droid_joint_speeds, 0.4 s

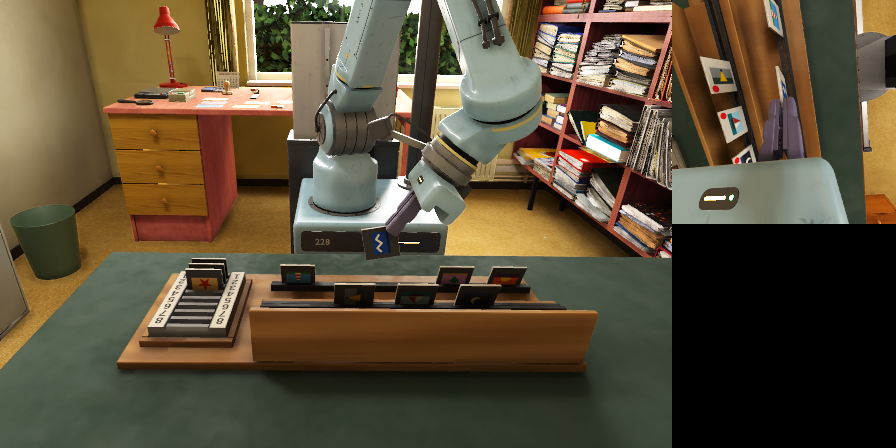R joints -20 26 1 113 -57 72 -65, 479 52 117, -2 -56 -83, -100 1 2, 2. Torso joints 493. Base. Camera 995 -36 355, -91 2 -42, 1 100 2

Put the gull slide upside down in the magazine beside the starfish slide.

[0.77, -0.20, 0.12, -0.01, 0.71, -0.45, -0.88, 1.00, 0.000, 0.000, 0.000, 0.000]
